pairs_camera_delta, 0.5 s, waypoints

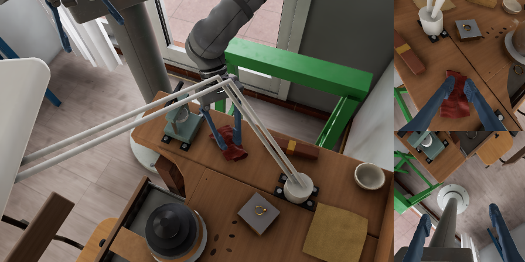R -247 -236 722, 11 47 87, -84 52 -17, 124. L 82 25 768, 24 88 40, -94 32 -13, 21. Camera 731, -11 -48 -87

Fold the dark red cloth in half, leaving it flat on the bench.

R: position x=+0 y=+0 z=+0 | L: position x=+0 y=+12 z=+18 rotation rx=+2.0 ry=+2.7 rz=-2.1
